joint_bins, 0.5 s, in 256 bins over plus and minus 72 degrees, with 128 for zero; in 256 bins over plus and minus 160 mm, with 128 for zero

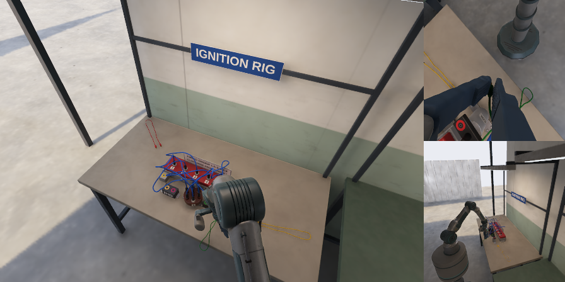R joints -18 50 102 -18 45 21, 508 98 139, -19 -29 -94, -22 94 -25, 8. Torso joints 330. Base. Camera 70 152 1179, 70 5 -71, 8 -100 2

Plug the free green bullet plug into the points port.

121 129 127 129 104 160 0 128 128 128 128
